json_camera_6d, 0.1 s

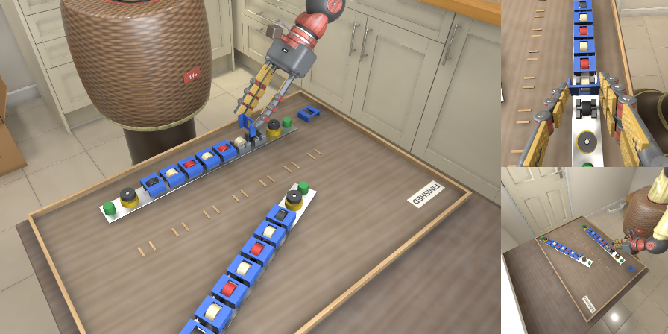R 6 -116 882, -54 82 18, -61 -53 59, 44. Base. Camera 599, -2 -74 -67
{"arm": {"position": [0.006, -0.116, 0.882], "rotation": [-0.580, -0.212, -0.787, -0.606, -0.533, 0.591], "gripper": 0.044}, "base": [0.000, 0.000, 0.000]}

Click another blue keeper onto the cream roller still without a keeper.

{"arm": {"position": [0.014, -0.118, 0.881], "rotation": [-0.610, -0.159, -0.776, -0.607, -0.536, 0.587], "gripper": 0.035}, "base": [0.000, 0.000, 0.000]}
